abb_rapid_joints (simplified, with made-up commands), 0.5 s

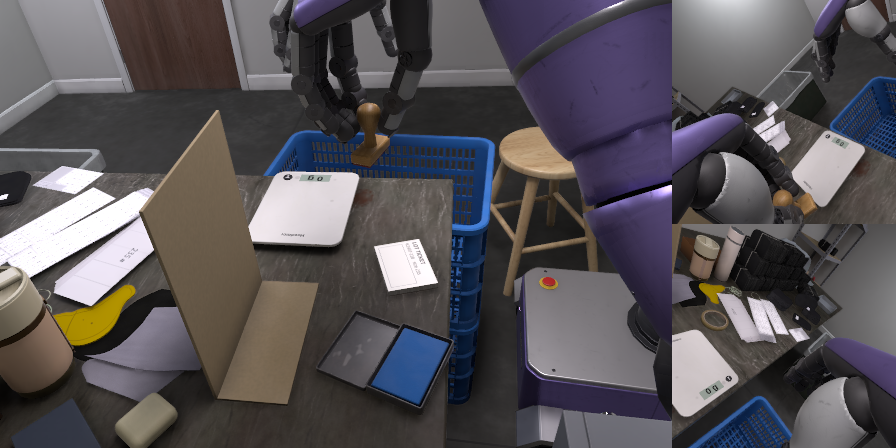R joints 103 21 -98 105 -119 68 -108, 754 28 208, 0 0 -100, 94 34 0, 168, tips 26 -19 216, 37 182 218, 7 183 219, -22 184 213, -49 181 180. L joints 38 47 -12 136 55 -103 31, 622 375 250, 3 -1 -100, -96 27 -3, 15, tips 26 -58 218, 37 -98 220, 7 -101 219, -22 -95 213, -48 -98 191. Torso joints 412. Camera 481 980 546, 26 -76 -60, -96 -25 -10
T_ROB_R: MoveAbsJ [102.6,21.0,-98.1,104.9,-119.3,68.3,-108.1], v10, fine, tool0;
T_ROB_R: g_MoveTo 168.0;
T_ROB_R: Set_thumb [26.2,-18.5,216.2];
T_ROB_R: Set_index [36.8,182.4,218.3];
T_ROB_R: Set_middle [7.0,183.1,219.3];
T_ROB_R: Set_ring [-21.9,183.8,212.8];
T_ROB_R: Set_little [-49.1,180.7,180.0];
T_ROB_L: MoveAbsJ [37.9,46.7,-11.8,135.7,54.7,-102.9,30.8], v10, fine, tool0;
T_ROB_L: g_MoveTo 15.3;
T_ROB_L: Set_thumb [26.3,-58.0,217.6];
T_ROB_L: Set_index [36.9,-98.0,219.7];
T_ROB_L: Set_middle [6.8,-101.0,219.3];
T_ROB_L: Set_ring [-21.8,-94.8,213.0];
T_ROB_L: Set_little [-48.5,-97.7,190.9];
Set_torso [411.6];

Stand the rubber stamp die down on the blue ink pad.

T_ROB_R: MoveAbsJ [102.6,20.9,-98.1,104.9,-119.5,68.3,-107.9], v10, fine, tool0;
T_ROB_R: Set_thumb [26.1,-18.5,216.2];
T_ROB_R: Set_middle [6.9,183.1,219.3];
T_ROB_L: MoveAbsJ [20.1,53.3,7.9,137.9,62.6,-99.5,23.0], v300, fine, tool0;
T_ROB_L: g_MoveTo 0.0;
T_ROB_L: Set_thumb [26.5,-62.7,216.6];
T_ROB_L: Set_index [36.2,-94.7,218.8];
T_ROB_L: Set_middle [6.9,-99.1,218.5];
